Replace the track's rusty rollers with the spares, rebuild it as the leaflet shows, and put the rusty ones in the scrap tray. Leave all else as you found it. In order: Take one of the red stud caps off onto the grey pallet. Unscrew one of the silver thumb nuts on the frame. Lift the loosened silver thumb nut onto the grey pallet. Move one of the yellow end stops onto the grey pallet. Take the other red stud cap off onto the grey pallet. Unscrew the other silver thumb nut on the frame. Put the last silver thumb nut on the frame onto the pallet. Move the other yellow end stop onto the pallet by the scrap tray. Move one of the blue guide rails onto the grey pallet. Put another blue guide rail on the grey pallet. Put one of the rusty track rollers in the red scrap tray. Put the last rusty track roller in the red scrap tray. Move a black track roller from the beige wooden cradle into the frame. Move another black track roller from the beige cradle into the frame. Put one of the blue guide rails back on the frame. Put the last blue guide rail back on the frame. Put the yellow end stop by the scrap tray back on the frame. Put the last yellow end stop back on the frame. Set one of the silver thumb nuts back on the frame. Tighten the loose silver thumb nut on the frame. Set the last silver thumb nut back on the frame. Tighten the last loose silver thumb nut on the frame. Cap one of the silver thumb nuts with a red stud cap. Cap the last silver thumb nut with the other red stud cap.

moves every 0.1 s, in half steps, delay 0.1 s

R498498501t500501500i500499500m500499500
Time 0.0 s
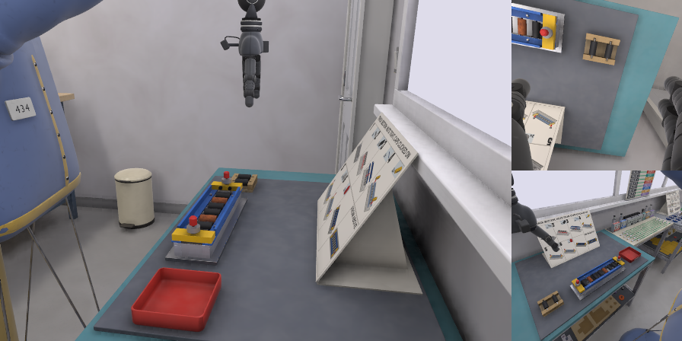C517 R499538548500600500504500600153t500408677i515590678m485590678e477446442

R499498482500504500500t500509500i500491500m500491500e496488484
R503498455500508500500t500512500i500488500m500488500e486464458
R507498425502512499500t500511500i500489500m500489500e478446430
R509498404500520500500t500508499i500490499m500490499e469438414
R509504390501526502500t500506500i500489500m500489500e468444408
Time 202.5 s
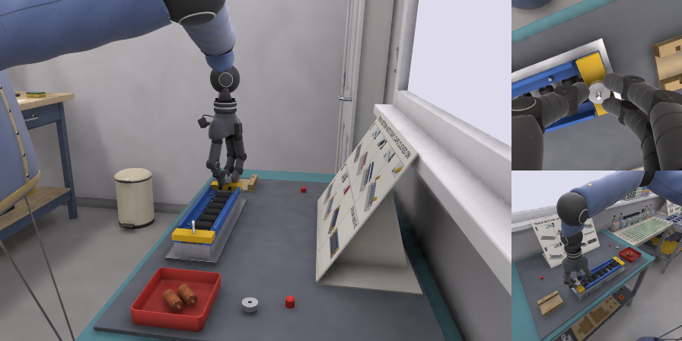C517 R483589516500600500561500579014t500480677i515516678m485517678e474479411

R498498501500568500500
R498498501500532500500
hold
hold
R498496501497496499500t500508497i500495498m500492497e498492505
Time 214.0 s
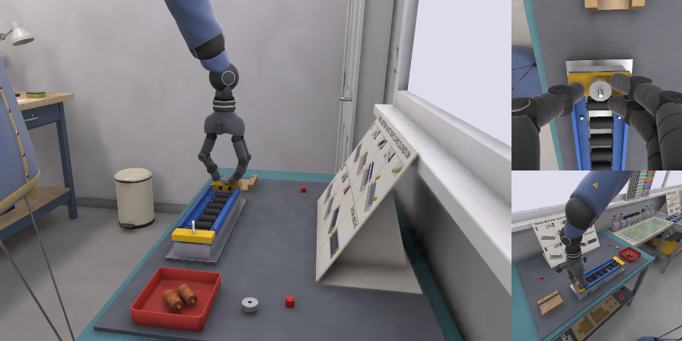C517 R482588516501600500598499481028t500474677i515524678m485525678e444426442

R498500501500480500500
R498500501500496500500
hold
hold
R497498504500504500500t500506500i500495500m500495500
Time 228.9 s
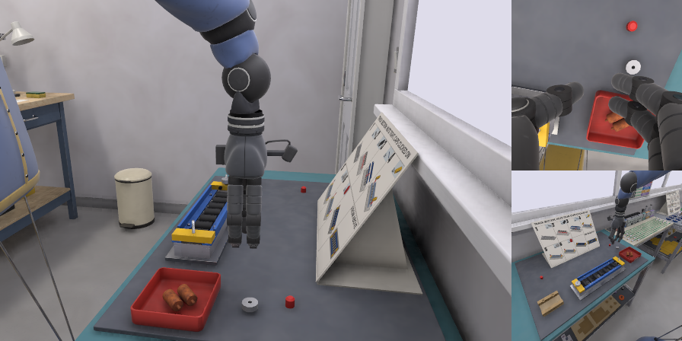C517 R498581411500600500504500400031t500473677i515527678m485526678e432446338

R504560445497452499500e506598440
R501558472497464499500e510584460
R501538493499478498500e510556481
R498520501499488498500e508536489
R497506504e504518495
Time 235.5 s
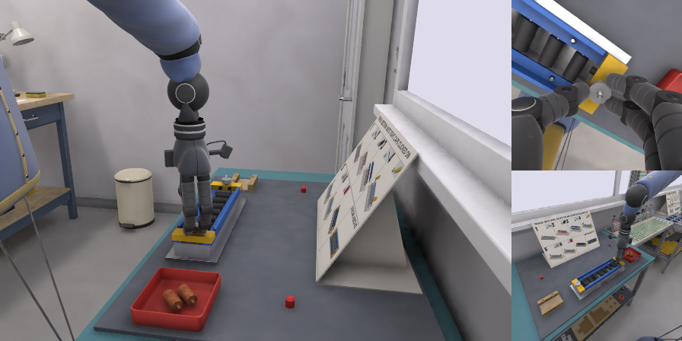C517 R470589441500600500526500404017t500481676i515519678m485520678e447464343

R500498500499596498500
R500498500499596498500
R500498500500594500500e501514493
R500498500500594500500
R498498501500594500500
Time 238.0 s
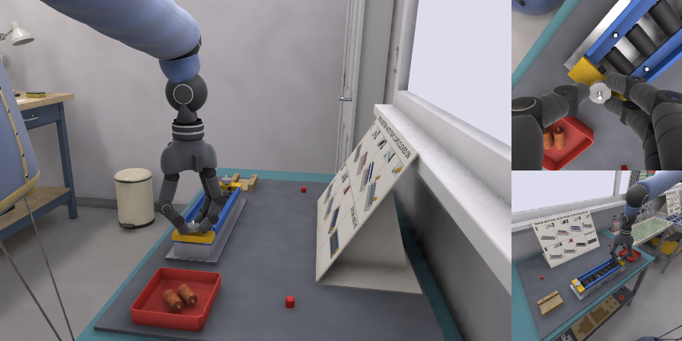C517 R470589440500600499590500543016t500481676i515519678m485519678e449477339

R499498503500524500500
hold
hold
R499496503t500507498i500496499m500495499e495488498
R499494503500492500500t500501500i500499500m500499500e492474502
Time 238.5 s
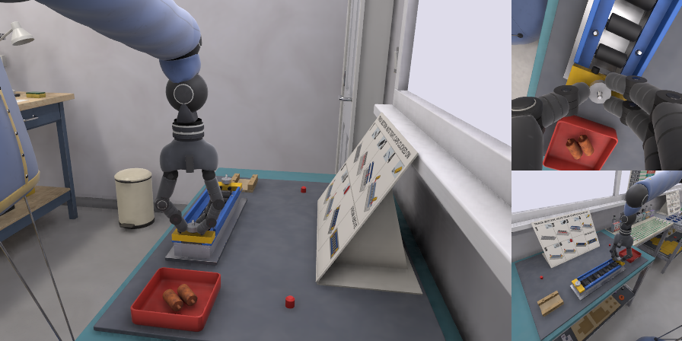C517 R470589440500600499599500516016t500481676i515519678m485519678e449478339

R499492503500476500500t500499500i500501500m500501500e489456508
R498490501500456500500t500498500i500503500m500502500e484440513
R498490501500434500500t500497499i500504499m500504499e488458507
R500494500500416500500e492480498
R499498498500408500500t500497500i500502500m500502500
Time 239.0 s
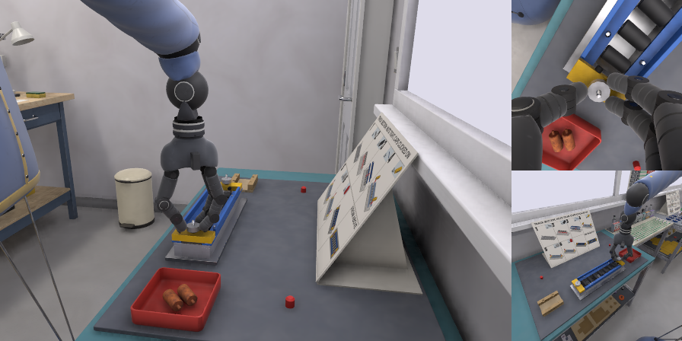C517 R470588440500600499589500546022t500477677i515522678m485522678e447466342

R499498498500406500500t500498500e496492500
R500498500500406500500
R499496503500408500500t500499500i500501500
R501496502500408500500e497494499
R501498502500406500500m500501500
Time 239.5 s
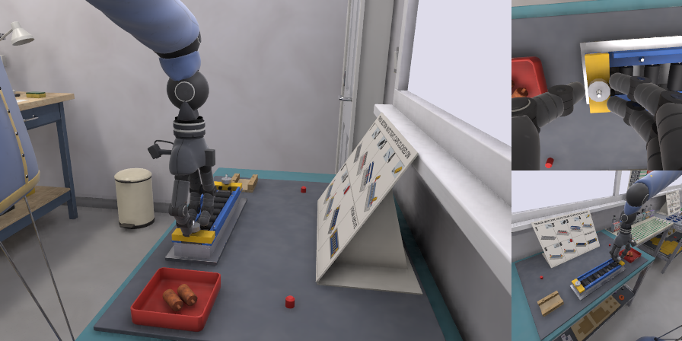C517 R470588439500600499521501598027t500475677i515524678m485524678e446464342

R501498502500406500500e496492502
R499498503500408500500
R499496503500412500500e501512493
R499496503500410500500
R500498504500408500500e500500496
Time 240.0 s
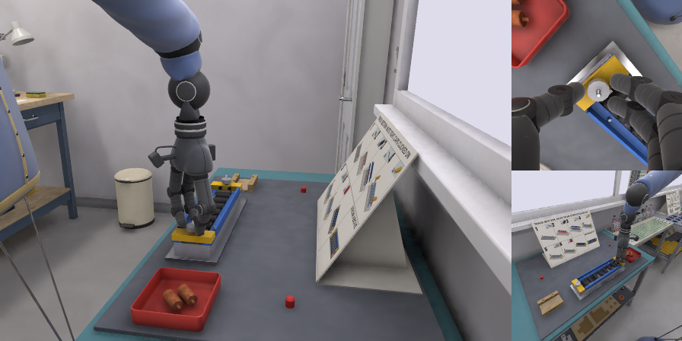C517 R471588440500600499438500578028t500474677i515525678m485525678e446462343

R500498504499408498500
R498498505499408498500e499492503
R498496505500408500500
R497496504500408500500e496492500
R496498502500408500500
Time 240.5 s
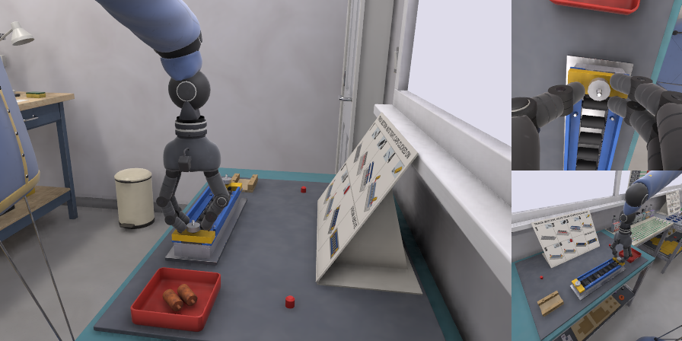C517 R471588440500600499400500502028t500474677i515525678m485525678e446460345

R497498504500408500500e497490504
R498496505500406500500
R496496505500406500500
R495498503500406500500e496492502
R496498502500408500500
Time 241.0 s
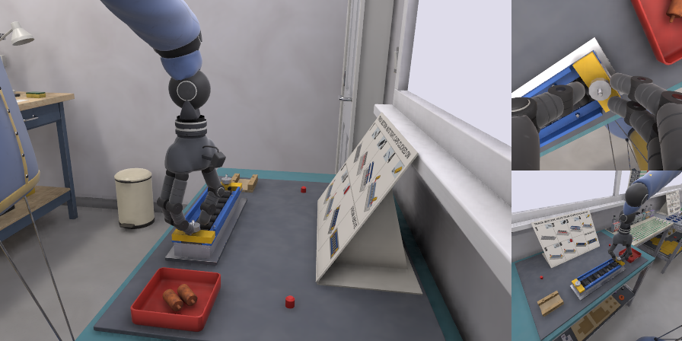C517 R471588441500600500436500423028t500474677i515525678m485525678e445457346

R496498502500410500500e496492502
R496498502500408500500
R496496502500408500500e496492500
R494496501500408500500
R494498501500408500500e496492500
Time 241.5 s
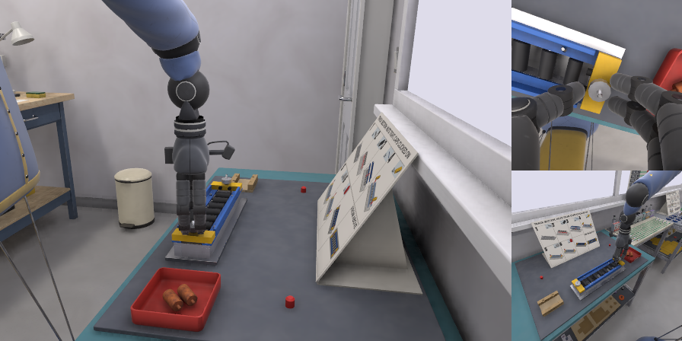C517 R471588441500600499519499402028t500474677i515525678m485525678e444454348

R496498500500406500500
R498498501500408500500e496490502
R497498499500410500500
R498498501500420500500
R497504499500438500500e500500500
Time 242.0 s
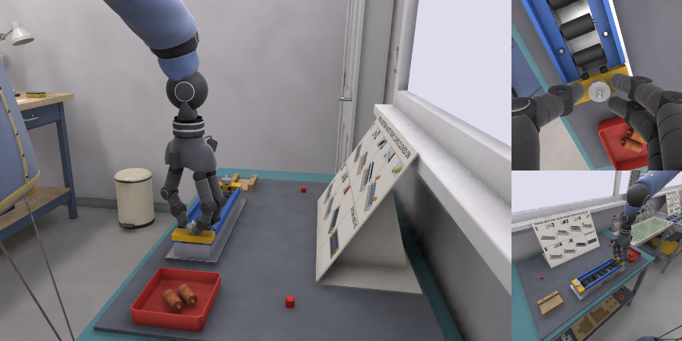C517 R470588440500600499588499453028t500474677i515525678m485525678e443450349

R498504501500462500500
R496500502500486500500
hold
R498496501500500500500
hold
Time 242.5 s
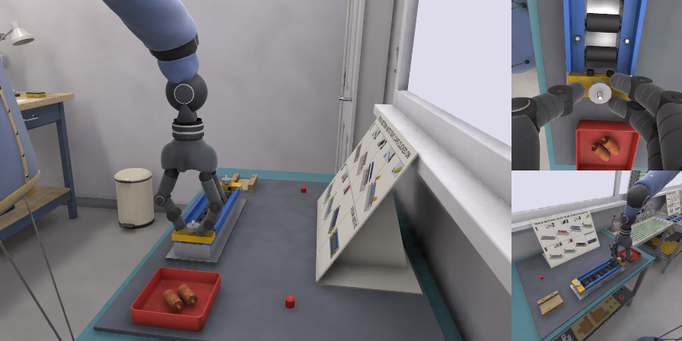C517 R470589440500600500598500482028t500474677i515525678m485525678e443450350

Rt500502500i500499500m500499500
R499498503500502500500t500505500i500495500m500496500
R499498503500506500500
R497498504499534498500t500505500i500495500m500496500
R497496504499572498500t500505500i500495500m500496500e503512494
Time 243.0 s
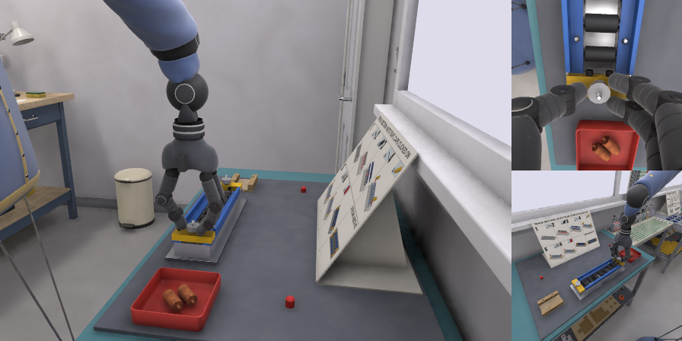C517 R470589440500600500598500480022t500478677i515521678m485522678e443450350

R499498503500592500500t500499500i500499500m500496500
R499498503500594500500t500504498i500498499m500497499e502516492
R499498503500594500500t500508497i500495498m500495498
R499498503500596500500t500513495i500492497m500492497e504518491
R499496503500596500500
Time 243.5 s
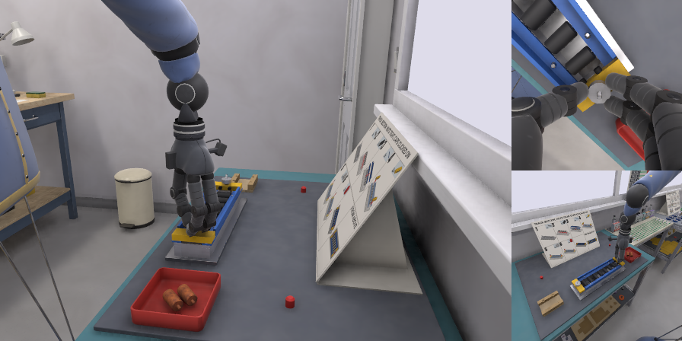C517 R470589441500600500554500416018t500479676i515519678m485520678e444453349

R499496503500596500500i500491497m500492497e503514494
R501496502500596500500
R500496500500596500500e501512493
R498496501500594500500
R498496501499596498500
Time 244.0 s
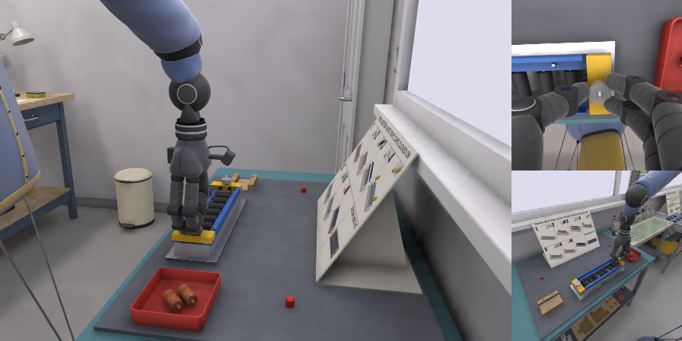C517 R471589441500600500466500406016t500480676i515519678m485520678e445456347

R498496501500596500500e501516490
R498496501500596500500
R498496501500596500500
R498496501500596500500e500516488
R498496501500596500500
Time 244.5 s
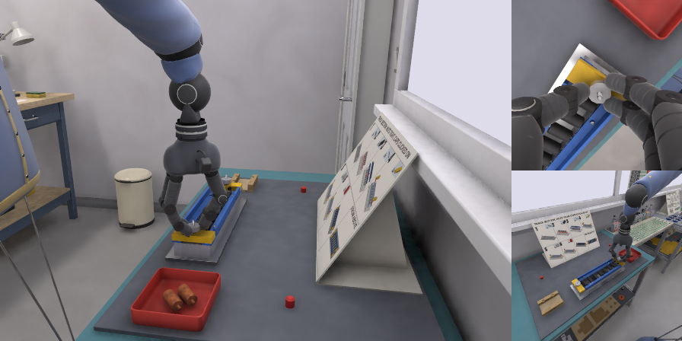C517 R472589440500600500405500470016t500480676i515519678m485520677e446460345

R496496502500596500500e501512493
R496496502500596500500
R496496502500596500500e501514493
R496496502500596500500
R496496502500594500500
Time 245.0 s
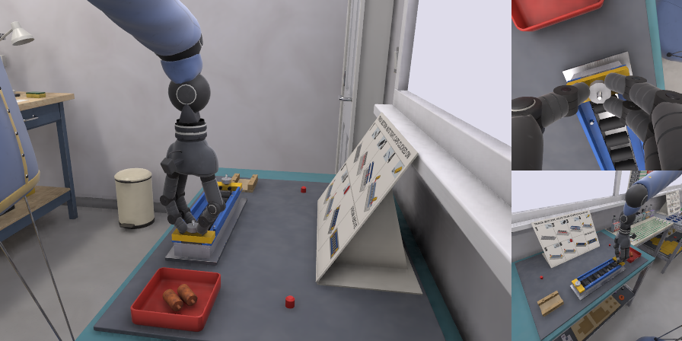C517 R471590439500600500419500558016t500480676i515518678m485519677e446463343

R496496502500592500500e501512493
R497496504500592500500
R497496504499592498500e502510495
R497494504499592498500
R497494504500590500500e500514491
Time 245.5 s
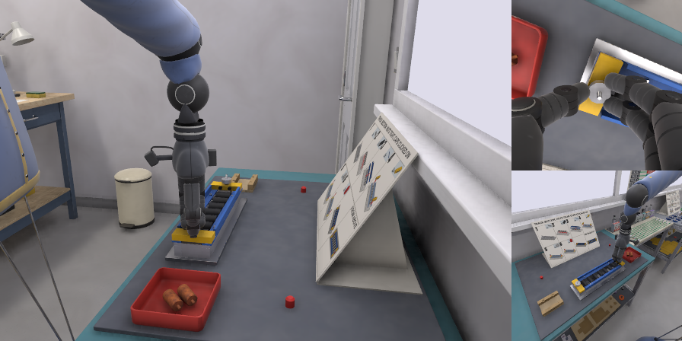C517 R471590439500600499494501600016t500480676i515518678m485519677e447466342

R497496504500592500500
R497496504500594500500e499510494
R498494505500592500500
R498494505499590498500
R498496505499592498500e501510490
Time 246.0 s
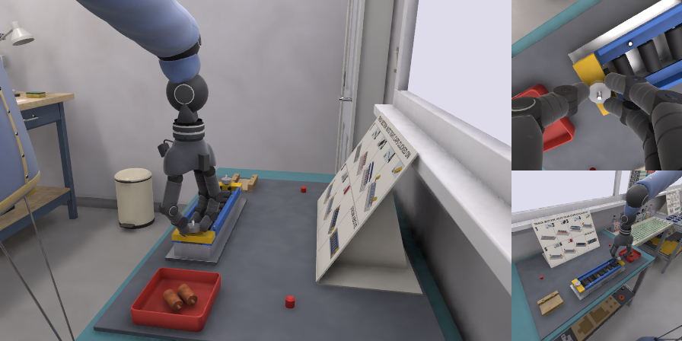C517 R470589440500600499573501569016t500480676i515518678m485519677e447468341

R500494504502584499500
R499494503500552500500
hold
hold
hold
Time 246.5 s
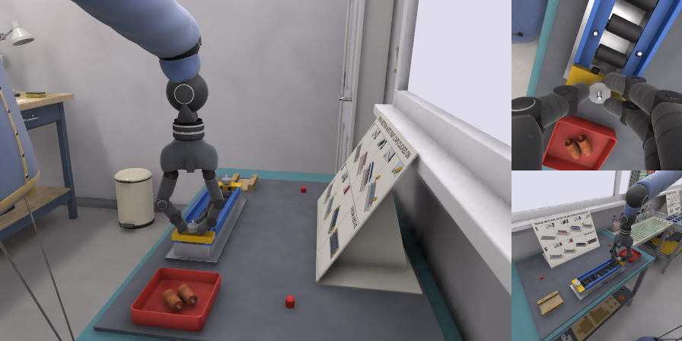C517 R470590440500600499599500517016t500480676i515518678m485519677e448470341

Rt500506498i500496499m500496499
R498492501500492500500t500499500i500499500m500499500
R498490501500476500500t500498500i500501500m500502500e493494492
R500490500500458500500t500497500i500503500m500503500e494490497
R500492500499434498500t500497500i500504500m500504500e495494496
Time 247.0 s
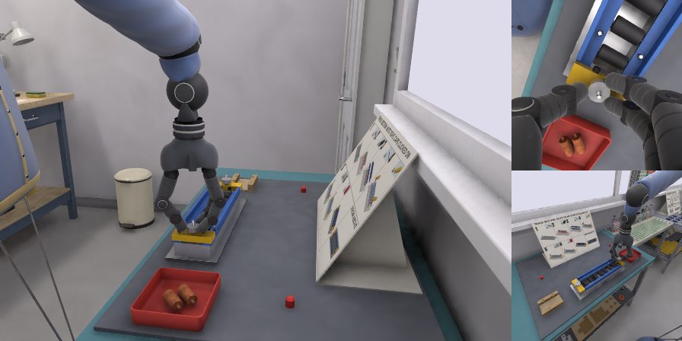C517 R470589440500600499596500529019t500478677i515519678m485520678e448470341

R498496501499416498500m500502500e496494497
R498498501500408500500t500498500i500503500m500501500
R500498500500408500500m500501500e496496497
R500498500500408500500t500499500
R500496500500406500500t500499500i500501500e496494500
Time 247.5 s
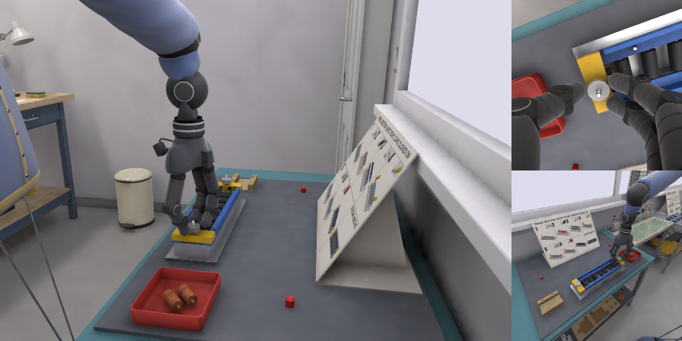C517 R470588439501600500545500589026t500475677i515524678m485523678e447467341

R501496502500408500500m500501500
R501496502500408500500e496494502
R499498503500408500500
R499498503500408500500e498496501
R499498503500408500500
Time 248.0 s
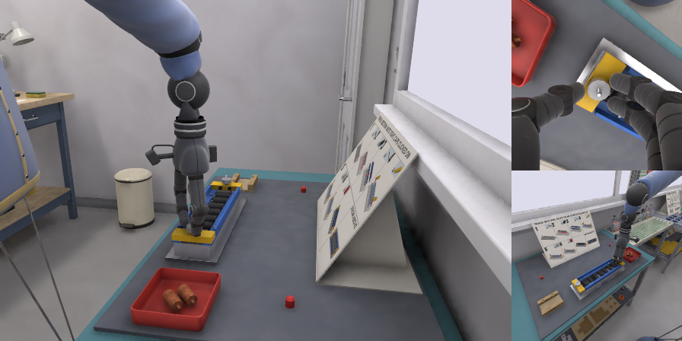C517 R471588439500600500458500591028t500474677i515524678m485524678e446465342

R500496504499408498500e498490505
R500498504499408498500
R500496504500408500500e497490504
R499498503500408500500
R497496504500408500500
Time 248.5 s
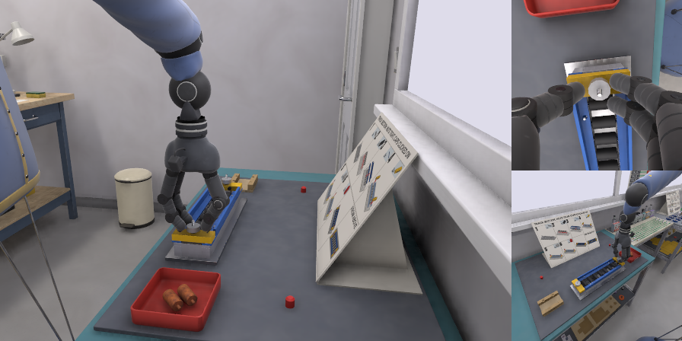C517 R472588440500600500403500525028t500474677i515524678m485524678e446461344

R497498504500408500500e499496503
R497498504500408500500
R496498505500406500500e498490505
R496496505500406500500
R497496504500406500500e497490504
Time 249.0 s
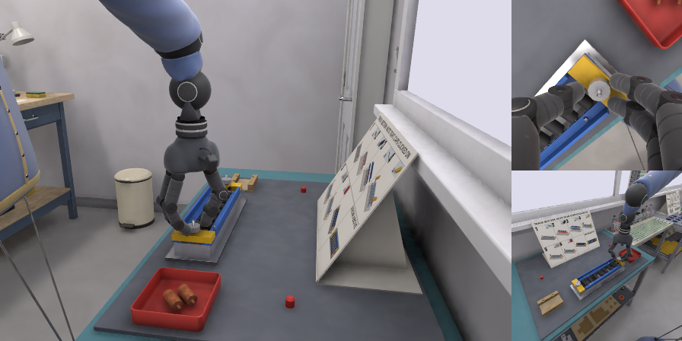C517 R471588441500600500419500441028t500474677i515524678m485524678e445459345

R496498502500404500500
R496498502500406500500e496492502
R495496503500408500500
R495496503502408499500e495492503
R496498502502406499500
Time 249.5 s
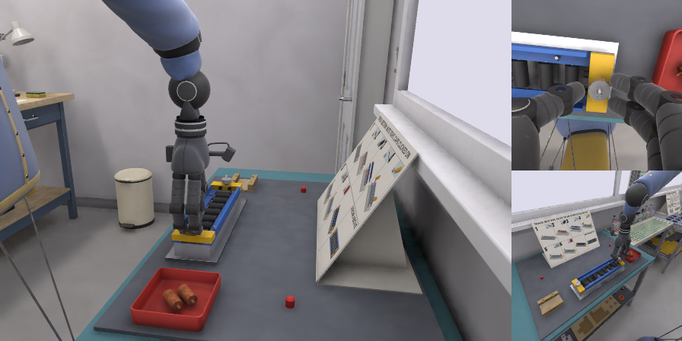C517 R471588441500600499497499400028t500474677i515524678m485524678e445455347

R496498500500408500500
R496498500500410500500e497490506
R496496502500406500500
R496496500500406500500
R496498500500410500500e496494500
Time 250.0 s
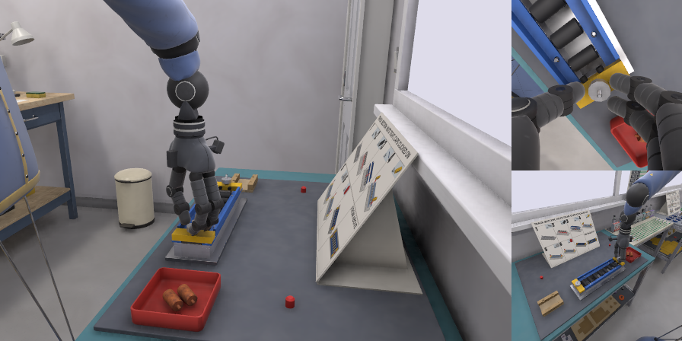C517 R470588441500600500575500434028t500474677i515524678m485524678e444451349

R497500499500422500500
R498504501500442500500
R498504501500468500500
hold
hold
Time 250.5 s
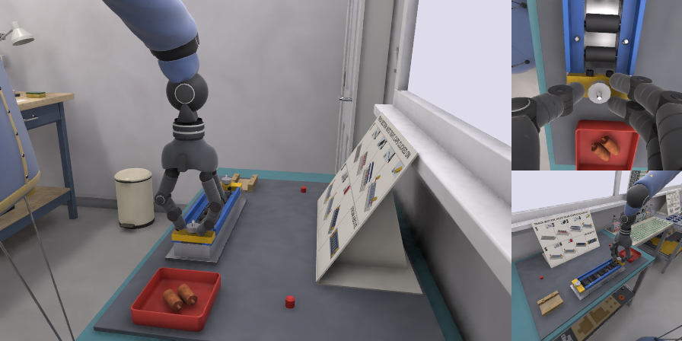C517 R470589440500600500598500483028t500474677i515524678m485524678e443450350

R498496501500504500500t500504500i500496500m500497500
R498496501499512498500t500505500i500495500m500496500
R499498503499544498500t500505500i500495500m500496500e504504498
R498498505500578500500t500505500i500495500m500496500
R498498505500594500500t500502500i500495500m500496500e504516491
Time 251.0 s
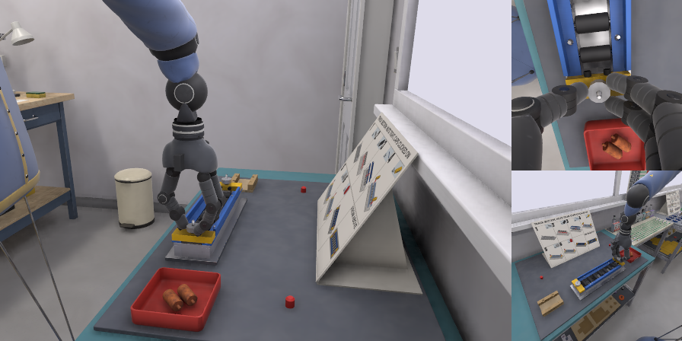C517 R470589440500600499592499460019t500479677i515520678m485521678e444450350

R499498503500598500500i500499500m500499500
R499496503500596500500t500505498i500497499m500497499e502516492
R499498503500596500500t500510496i500493497m500493497
R499498503500596500500t500512495i500491496m500491497e504516495
R499498503500596500500m500492497
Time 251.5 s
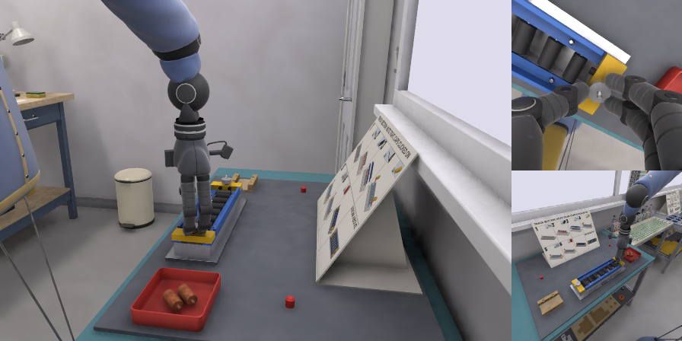C517 R471589441500600500523500403016t500480676i515518678m485519678e445454348

R499496503499596498500t500512496i500491497
R500496500499594498500t500511496m500492497e502514492
R500496500500596500500
R498496501500596500500e501516490
R498496501500596500500
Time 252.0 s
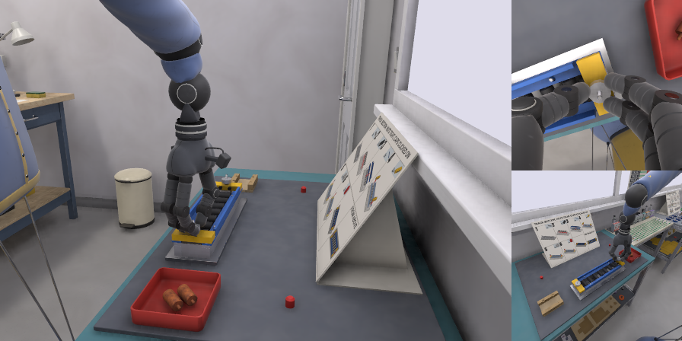C517 R471589441500600500437500422015t500481676i515518678m485519677e446458346

R498496501500596500500e500514491
R498496501500596500500
R498496501500596500500e501514490
R498496501500598500500
R498496501500596500500e500514491
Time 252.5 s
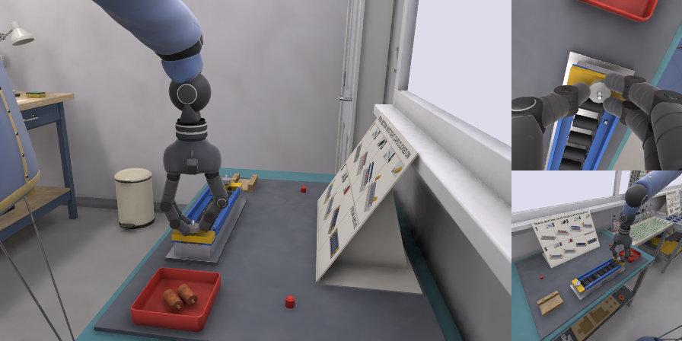C517 R472589440500600500400500503015t500481676i515518678m485519677e446461344

R498496501500594500500
R496496502500596500500e500514491
R496496502500596500500
R496496502500594500500
R496496502500594500500e501512493
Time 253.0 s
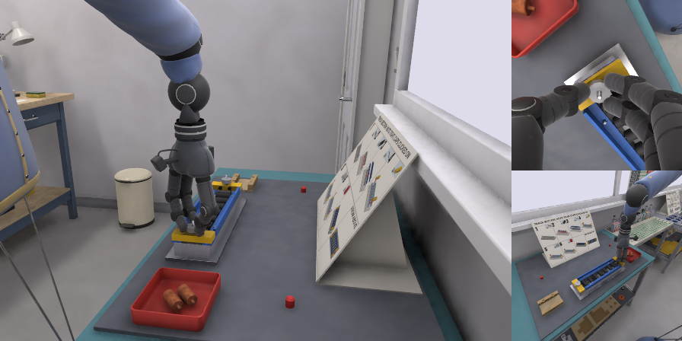C517 R471589439500600500441500581015t500481676i515518678m485519677e446464342

R497496504499590498500
R497496504499590498500
R497496504500592500500e500514491
R497496504500594500500
R497496504500592500500e499508494
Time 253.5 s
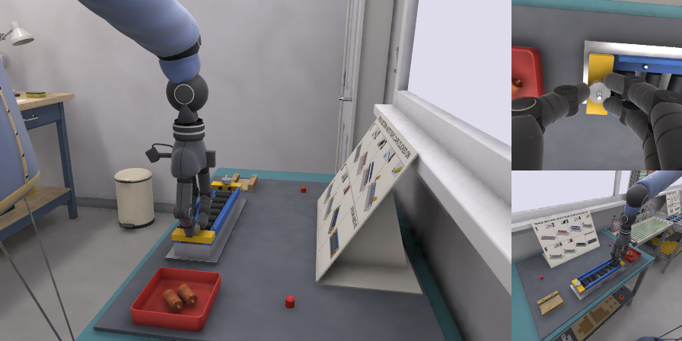C517 R470589439500600499524501597015t500481676i515517678m485519677e447467341

R497496504500592500500
R497496504500592500500
R498496505500592500500e501512493
R498496505499594498500
R500496504499576498500
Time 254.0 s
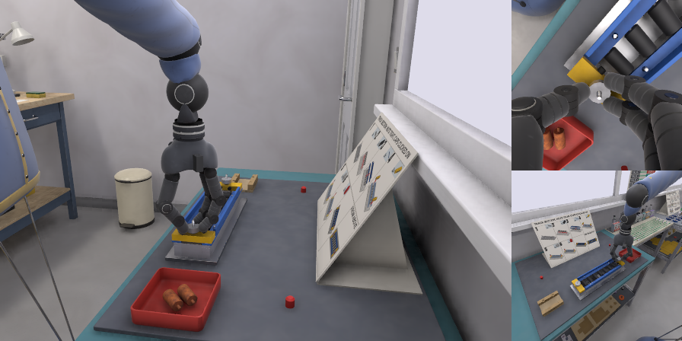C517 R470589440500600499590501543015t500481676i515517678m485519677e447469341

R499496503500540500500
hold
hold
R498494501t500510496i500493497m500494498e495496496
R498492501499492498500t500504498i500497499m500497499e495494496
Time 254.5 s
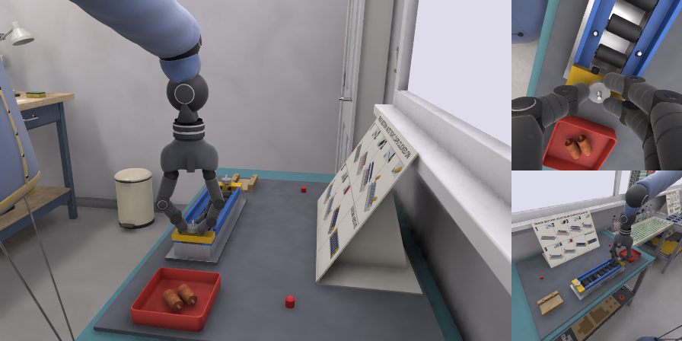C517 R470589440500600499598500517015t500480676i515517678m485519677e448471341

R498492501499476498500t500499500i500501500m500501500e496494497
R498490501500458500500t500498500i500502500m500502500e494496494
R500490500500434500500t500497500i500503500m500503500e494496494
R500496500500416500500t500496500i500504500m500504500e495496496
R500498500500410500500
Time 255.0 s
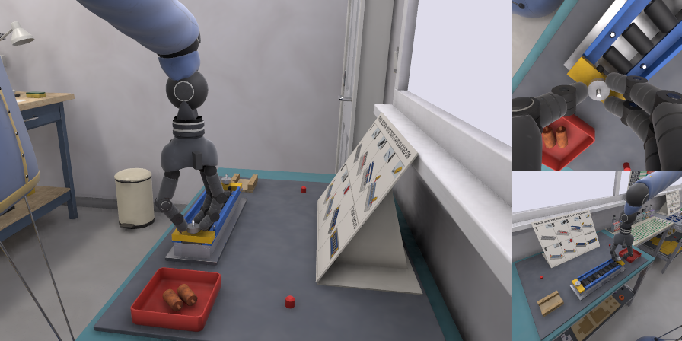C517 R470588440500600499583500555021t500478677i515520678m485521677e447468341

R500498500500410500500t500497500i500504500e496496497
R500498500500408500500
R498498501500406500500e497494499
R499498503500406500500
R501496502500408500500m500501501e496494502
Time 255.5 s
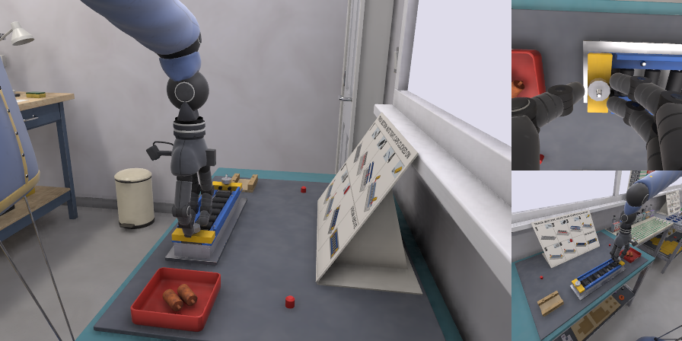C517 R471588439500600500511500599028t500474677i515524678m485524678e446466341

R501498502500408500500
R499496503500408500500e497492504
R499496503500410500500
R500496504500408500500e499494503
R499498503500408500500
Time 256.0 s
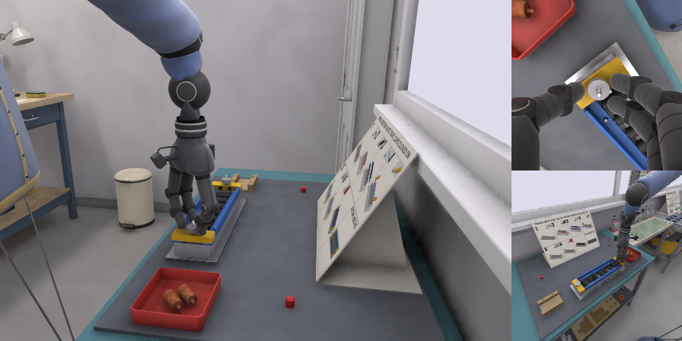C517 R471588440500600500430500571028t500474677i515525678m485525678e446463343

R499498503499408498500e498494501
R500498504500406500500
R498496505500406500500e497490504
R498496505500404500500
R497496504500404500500e497490504
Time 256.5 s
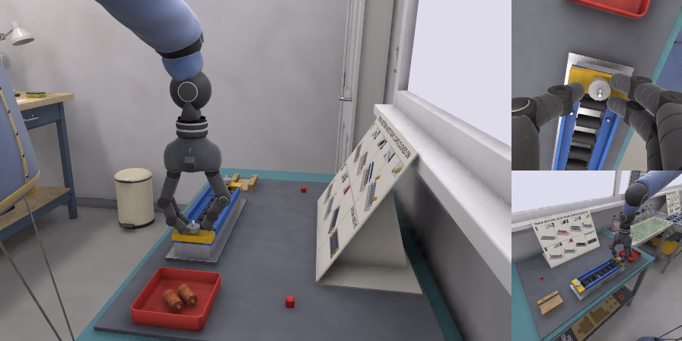C517 R472588440500600500401500490028t500474677i515525678m485525679e446461344

R497498504500404500500
R496498505502404499500e496492502
R496498505500406500500
R496496502500404500500e497490504
R496498502500404500500
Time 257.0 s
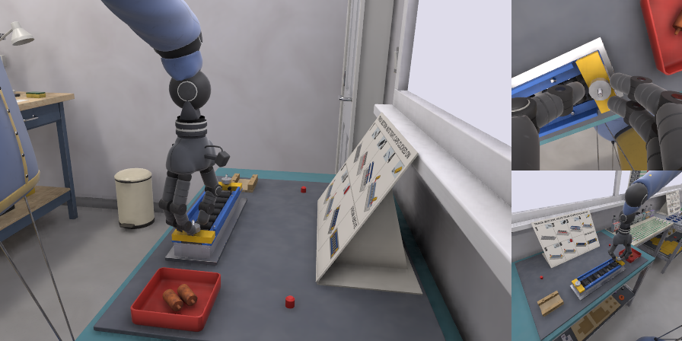C517 R471588441500600499448499415028t500474677i515525678m485525679e446457347

R495498503500404500500e496492500
R495498503500406500500
R496496500500404500500e496490500
R496496500500402500500
R496498502500404500500e496492500
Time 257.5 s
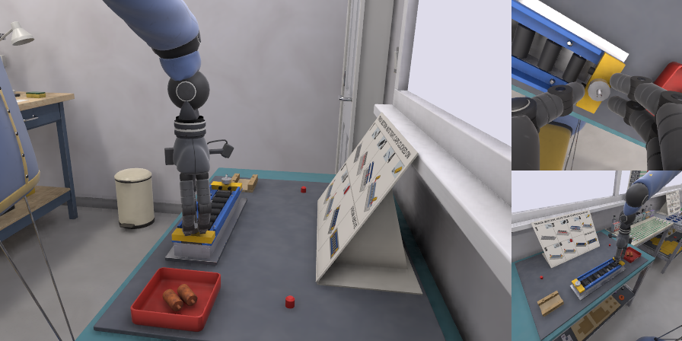C517 R471588441500600499536499407029t500474677i515525678m485525679e445454348

R496498502500408500500
R496498500500416500500e496494500
R497502499500434500500
R498504501500458500500
R498502501500482500500
